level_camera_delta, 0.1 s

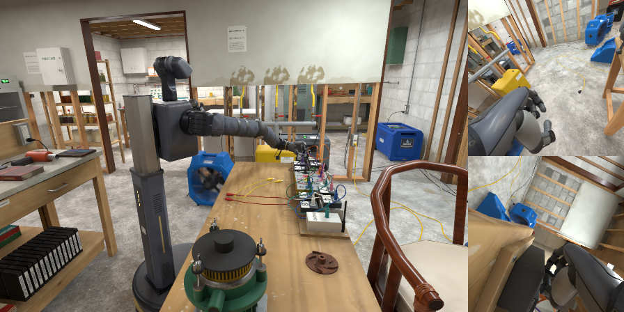R 426 463 1448, 49 26 -83, 87 -6 49, 0, tips 16 36 106, 19 56 108, 6 45 62, -10 43 56, -22 42 51. L -173 360 1852, 14 96 -23, -85 0 -53, 8, tips 18 -30 106, 18 -63 108, 6 -44 75, -10 -40 66, -21 -39 60. Base. Camera 532, -1 30 96, 100 3 0

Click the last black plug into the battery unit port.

R500500500500500500500t500499500i500501500m500499501r500499500l500500500 L500500500500500500501t500500500i500500500m500500501l500500500 B500500500
